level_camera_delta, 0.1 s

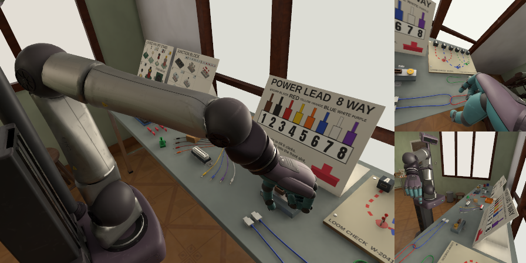R 131 408 341, -2 100 0, 100 2 -5, 29, tips 15 17 125, 15 77 126, 6 43 74, -10 40 66, -22 39 60. Base. Camera 650, -7 53 84, 99 12 0

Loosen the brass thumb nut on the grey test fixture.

R517524535499533499501t500498500i500499500m500500500r500500500l501500500 B500500500
